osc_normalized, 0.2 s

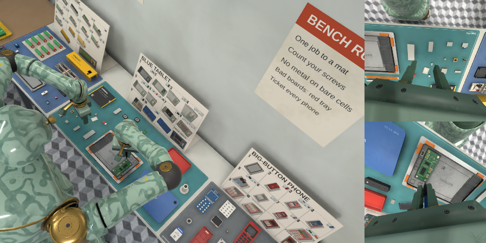R 432 -58 70, 0 0 -100, -65 76 0, 11. L 406 210 85, 0 0 -100, 18 98 0, 43. Base. Camera 57 -499 1282, 48 27 -84, 68 -72 15

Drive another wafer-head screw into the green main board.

[-0.001, -0.006, 0.000, -0.006, -0.011, -0.685, 1.00, 0.000, 0.000, 0.000, 0.000, 0.000, 0.000, 0.22, 0.000, 0.000, 0.000]
